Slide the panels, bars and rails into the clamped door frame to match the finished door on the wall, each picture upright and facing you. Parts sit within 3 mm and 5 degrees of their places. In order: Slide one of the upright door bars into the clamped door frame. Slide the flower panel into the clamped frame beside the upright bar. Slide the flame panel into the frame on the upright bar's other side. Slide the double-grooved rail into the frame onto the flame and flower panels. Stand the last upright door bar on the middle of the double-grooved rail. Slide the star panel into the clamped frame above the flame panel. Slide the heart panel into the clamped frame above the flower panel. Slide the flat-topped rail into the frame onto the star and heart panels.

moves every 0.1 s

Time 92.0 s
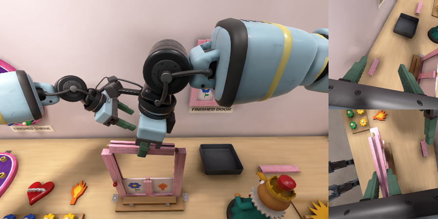C538 R483576303473596499498501600017e575521294 L469590350565572524524510403070e381540280

R503504501
R502504500500500499500
R501504500500500497500
R501504500500500495500
R500504500500500495500
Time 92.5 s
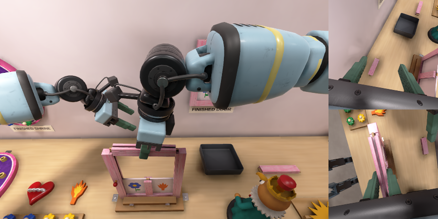C538 R484579304478598499498501600017e574521294 L469590350565572524524510403070e382540280

R500506500500500496500
R500506500501500497500
R500504500
R499501499500500500500
hold
R500500500
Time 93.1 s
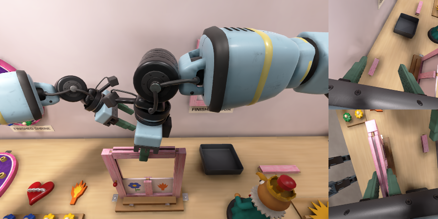C538 R484581304481598499498500600017e571521295 L469590350565572524524510403070e381540280

hold
hold
R500502500
R500514500
R500528500
R500538500
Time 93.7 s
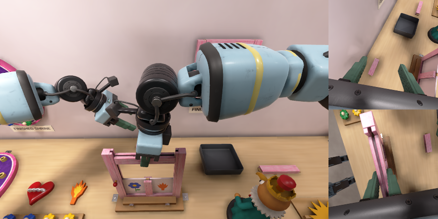C538 R484589304481598499498500600017e571524296 L469590350565572524524510403070e381540280

R500541500
R501542500
R501538500
R500529500
R500520500
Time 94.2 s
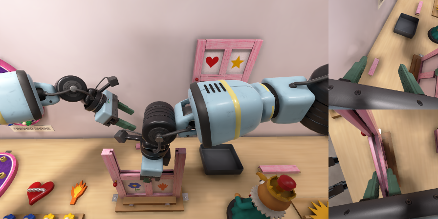C538 R484608304481598499498501600017e570535299 L469590350565572524524510403070e381540280

R500514500
R500510499
hold
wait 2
R500500500500500500500
hold
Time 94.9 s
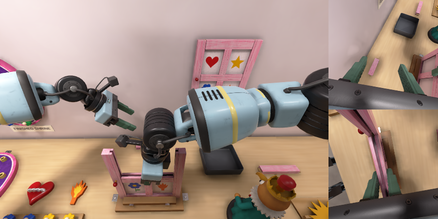C538 R484611304481598500498500600017e569537299 L469590350565572524524510403070e381540280

hold
hold
R500500500500500500519
hold
hold
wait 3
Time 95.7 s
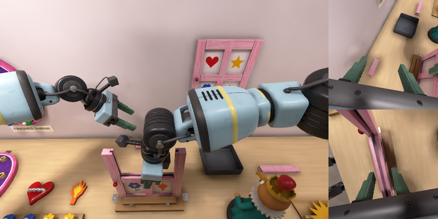C538 R484611304481598500498500600036e569537299 L469590350565572524524510403070e381540280

R500485500 L501511502500501499500
R500468500 L503523503499502499500
R499456501 L505534505498504499500
R500453503 L506540506498506498500
R505454514503500502500 L506546507497506498500
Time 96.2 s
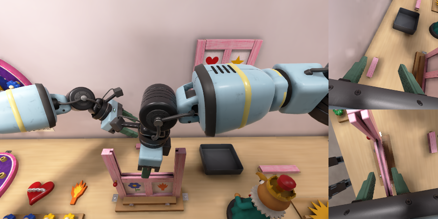C538 R484594304481598500498500600036e571529297 L471604352568571518518508402070e385549284

R510457527507500505489 L506547508496506498500
R521464539511499506500e529486490 L506545508496506498500
R531473544513498506500e535492489 L505541508496505498500
R540483541514497507500e545500486 L504531507498504499500
R547490536516496507500e551508483 L503522506499502500500
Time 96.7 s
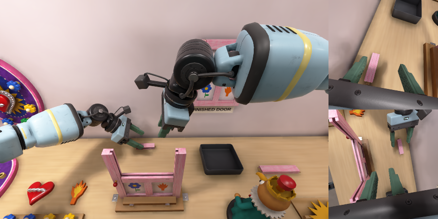C538 R494577322472595516497482598025e588524291 L474625356571570507509501400070e397566289

R553498528516495505500e555513478 L501512503
R556502522516494504500 L500503501500500500500
R557506518516494503500
R557508515515494503500
R557509515513494502500
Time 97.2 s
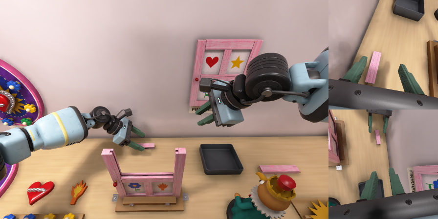C538 R527578336459581541489451586025e618534276 L474630357572570506508500400070e399568289

R555508514511495502500e536516463
R545505512508496501500
R534503509505498501500
R518503505503499501500
R506501503501500500500
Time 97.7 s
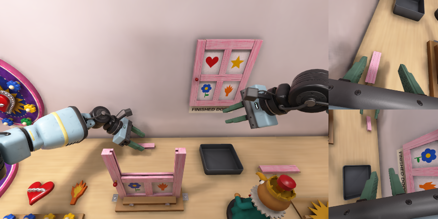C538 R548581342454574549486439578025e630540261 L474630357571570506508500400070e399568289

R500500501
hold
L501501501
L503508502500502500500
L505516503500503500500
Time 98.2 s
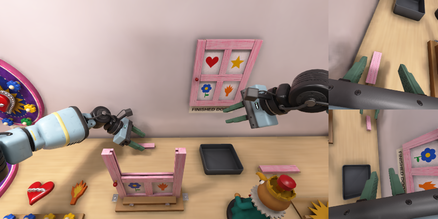C538 R549581342454574549486439578025e630540262 L474630358571570505507500400070e400569290

L505520502
L503519502500501500500
L501518501
L500516500
L500510500
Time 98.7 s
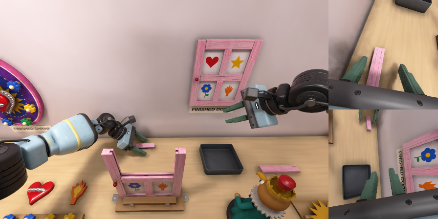C538 R549581342455574549486439578025e630540262 L476641358572570503504500400070e406576290

hold
L500500500
hold
hold
L500500500500500500460
L500500500500500500460
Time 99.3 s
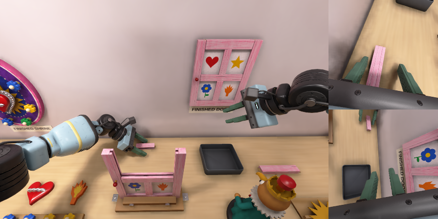C538 R549581342455574549486439578025e630540262 L476642358572570503505500400059e407576290

L500500500500500500460
L500500500500500500460
L500500500500500500463
hold
hold
hold
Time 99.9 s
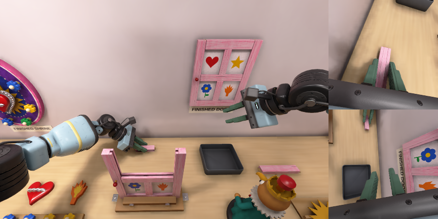C538 R549581342455574549486439578025e630540262 L476642358572570503505500400023e407576290

L500484497
L500467495
L499454494e478469500
L500450491500501501500e479465499
L501451489504503504500e482464498
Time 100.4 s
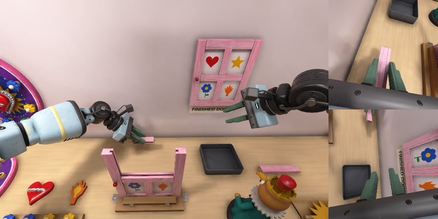C538 R549581342454574549486439578025e630540262 L476621355571571504504501400023e398564290

L503456487509505508500e485462498
L507462483514509513500
L510468479517514517500
L511470479519516519500
L510474479519517520500
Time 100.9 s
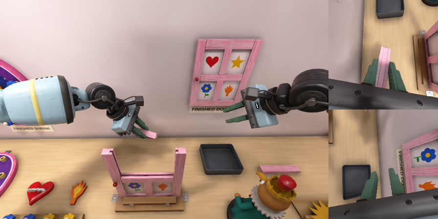C538 R548580342454574549486439578025e630540262 L481602345550586514477528407023e394541289

L509476481518518519500
L508477482518519518500
L507479482518519518500e514465497
L507481481517519519500e517466497
L506483480516520519500e518468496
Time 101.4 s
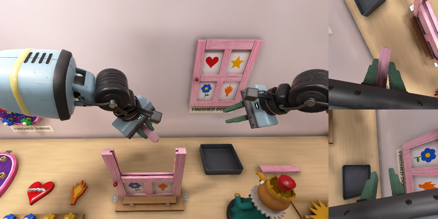C538 R549581342454574549486439578025e630541262 L485590334526592531435540435023e401522288

L506485478516520519500
L503490476516519519500
L501493473516519519500
L499499471516519520500
L498503469516518520500e527478495
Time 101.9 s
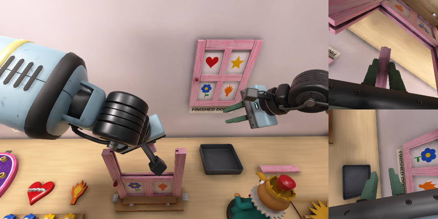C538 R549581342455574549486439578025e630540262 L486587320507584553406523476023e411508285

L497507468516515519500e531485499
L497509469514513517500e529498505
L497509474511510514500e526504508
L497507480508506510500e524501505
L498504489504503505500e515498501
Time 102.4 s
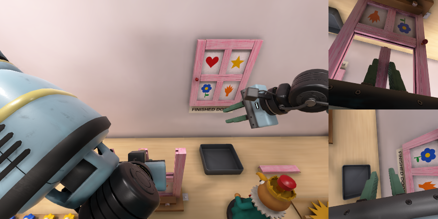C538 R549581342455574549486439578025e630540262 L484591305498572570400500497023e426504286

hold
hold
L500500500
hold
hold
L502504500500501500500
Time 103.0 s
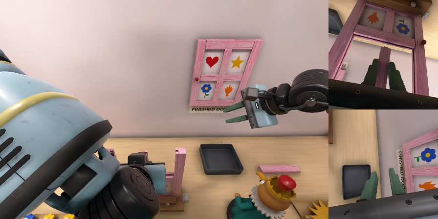C538 R549581342455574549486439578025e630540262 L484591305498572570400500498023e427504286

L504507500
L503508500
L502507500
L501508500
L500508500
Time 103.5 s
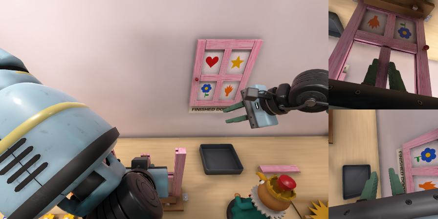C538 R549581342455574549486439578025e630540262 L486595305499572570400500498023e430507288

hold
hold
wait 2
L500500500500500500500
hold
hold
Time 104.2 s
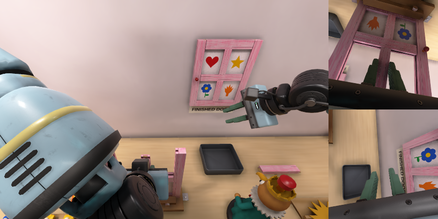C538 R549581342455574549486439578025e630540262 L486596305499571570400500498023e431508289

hold
L500500501500500500519
L500501501
L500502500499500500500
hold
hold
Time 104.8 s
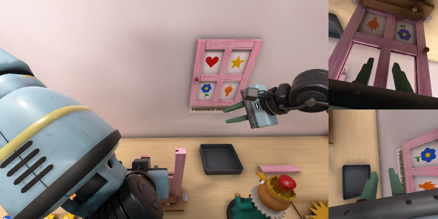C538 R549581342455574549486439578025e630540262 L486596305499572569400500498042e430508289

hold
L499491492
L500483484
L501480483497497496500
L503481486492493492483
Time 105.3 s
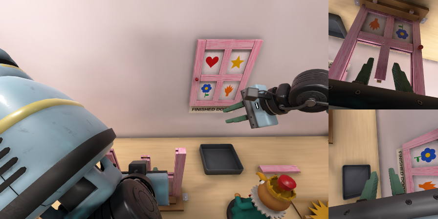C538 R548581342454574549486439578025e630540262 L486590300499573568400502497042e429504287

L505479492487489487500
L507476496485485484500
L509475501486483481500
L511476505488483479500e471504495
L512478510490483478500e474506496
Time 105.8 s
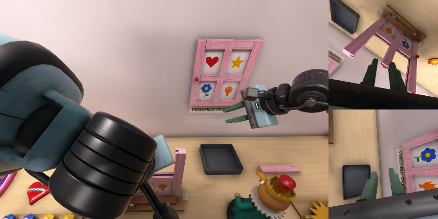C538 R549581342454574549486439578025e630540262 L490577298510587549410529467025e413504283

L513478515492482476500e476509497
L513478520495483475500e476512498
L514478524499486474500e478514499
L514478526501489475500e481514499
L513478526501491478500
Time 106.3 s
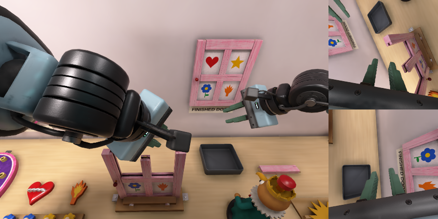C538 R549581342454574549486439578025e630540262 L497565309536580548445560442025e401510282

L511482522500492485500
L508487516498493492500
L504494509498496497500
L501498503
hold
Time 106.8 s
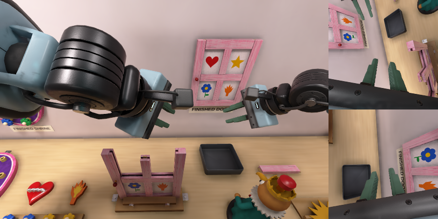C538 R549580342455574549486439578025e630540262 L501559317543575551461566436025e400512283

L500500499500500500500
L500500500
B500499500
B500498500
B500496500
B500494500
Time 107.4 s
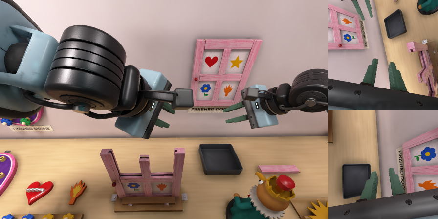C538 R549580342455574549486439578025e630540262 L501559317543575551461566436025e400512283

B500492500
B500491500
B500489500
B500487500
B501486500
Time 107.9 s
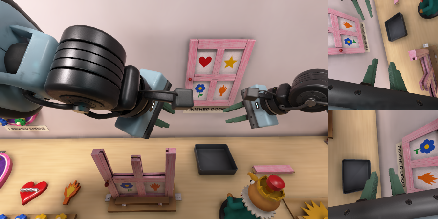C538 R549580342455574549486439578025e630540262 L501559317543575551461566436025e399512283

B501485500
B500483500
B500481500
B500479500
B501478501
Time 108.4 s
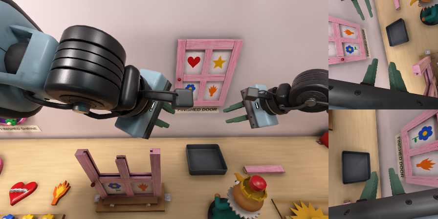C538 R549580342455574549486439578025e629540262 L501559317543575551461566436025e399512283

B501477501
B500476500
B500474500
B501472500
B501471500
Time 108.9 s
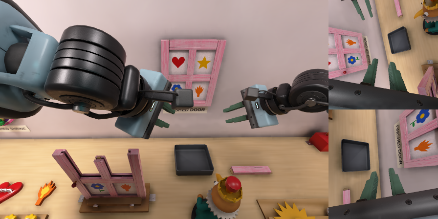C538 R549580342455574550486439578025e629540262 L501559317543575551461566436025e398512283

B500471500
B500469500
B501468500
B501467500
B501466501
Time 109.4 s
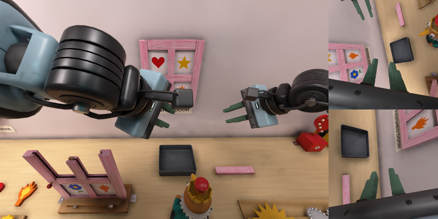C538 R549580342455574549486439578025e630540262 L501559317543575551461566436025e400512283

B501465501
B500465500
B500464500
B501463500
B501462500
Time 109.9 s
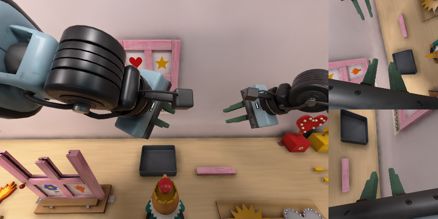C538 R549580342455574549486439578025e628540262 L501559317543575551461566436025e398512283

B501461500
B501461501
B501461501
B500460500
B500460500
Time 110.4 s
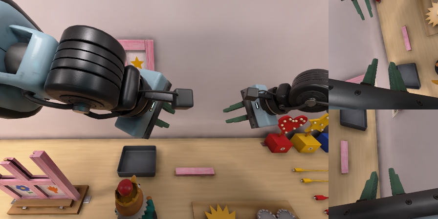C538 R549580342455574549486439578025e628540261 L501559317543575551461566436025e398512283

B501460500
B501459500
B501459500
B501460501
B501460501
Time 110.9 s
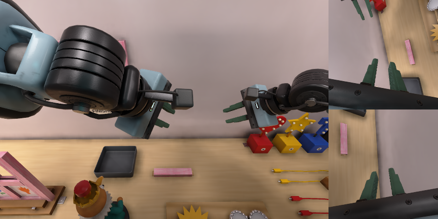C538 R548581342454574549486439578025e630540262 L501559317543575551461566436025e400512283

B501459500
B501459500
B501460500
B500461500
B500461500
